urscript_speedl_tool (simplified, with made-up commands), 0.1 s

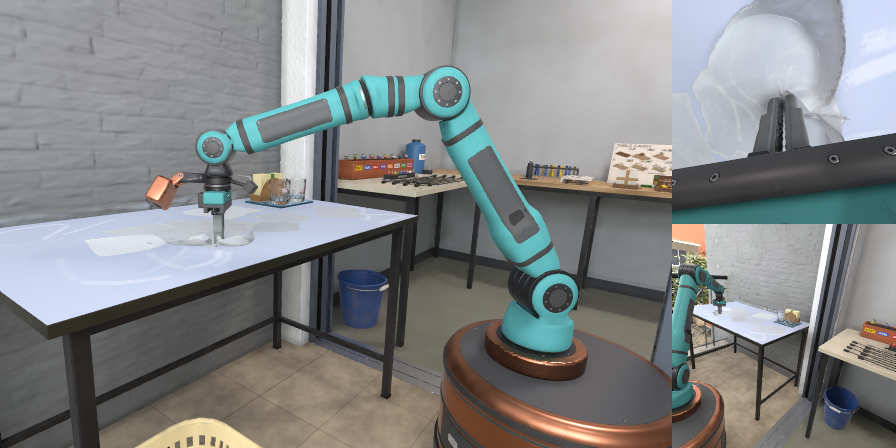R -282 252 982, 0 100 0, 8 0 -100, 5. Base. Camera 1015, 1 20 98, 100 -4 0

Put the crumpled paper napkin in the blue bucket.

speedl(in_tool([0.000, 0.000, 0.000, 0.00, 0.00, 0.00]), a=5)
rq_move(241)
set_base([0.000, 0.000, 0.00])
